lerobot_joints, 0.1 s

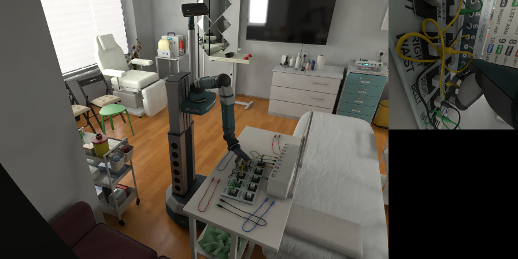R joints 37 62 110 -48 -65, 514 -374 913, 9 -75 -65, 99 16 -4, 0, tips 18 36 106, 19 57 108, 7 45 62. Torso joints 798. Base. Camera 770 -1611 1915, -37 79 -49, 91 41 -3
{"j1.pos": 37.2, "j2.pos": 61.7, "j3.pos": 109.6, "j4.pos": -48.4, "j5.pos": -64.7, "grip.pos": 0, "thumb_x.pos": 17.7, "thumb_y.pos": 35.8, "thumb_z.pos": 105.9, "index_x.pos": 18.6, "index_y.pos": 57.5, "index_z.pos": 108.0, "middle_x.pos": 6.7, "middle_y.pos": 44.8, "middle_z.pos": 62.2, "t1.pos": 798.3, "forward.pos": 0.0, "left.pos": 0.0, "turn_left.pos": 0.0}

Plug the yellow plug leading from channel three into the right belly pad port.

{"j1.pos": 37.2, "j2.pos": 62.3, "j3.pos": 109.2, "j4.pos": -48.7, "j5.pos": -64.8, "grip.pos": 0, "thumb_x.pos": 18.5, "thumb_y.pos": 41.0, "thumb_z.pos": 103.8, "index_x.pos": 19.7, "index_y.pos": 51.4, "index_z.pos": 104.8, "middle_x.pos": 6.7, "middle_y.pos": 44.8, "middle_z.pos": 62.1, "t1.pos": 798.3, "forward.pos": 0.1, "left.pos": 0.0, "turn_left.pos": 0.0}
